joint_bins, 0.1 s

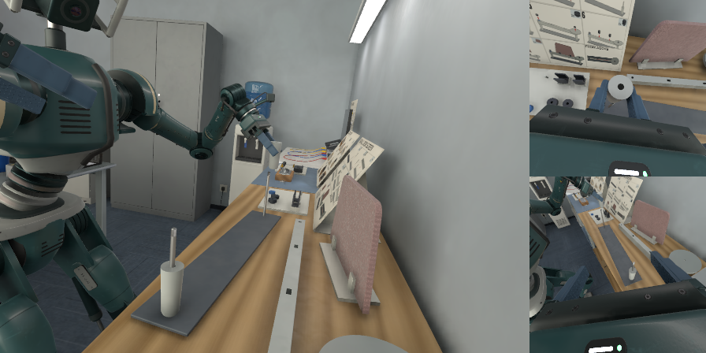R joints 10 55 44 125 -58 96 -29, 316 -300 320, 40 80 -44, 92 -37 15, 110. L joints 39 53 -15 127 -129 93 32, 493 285 216, 72 -9 -69, -12 -99 -1, 32. Torso joints 352. Base. Camera 615 -601 337, -16 96 -22, 98 19 11

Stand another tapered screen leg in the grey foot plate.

128 128 128 128 128 128 128 255 124 130 131 131 129 127 129 61 128 128 128 128
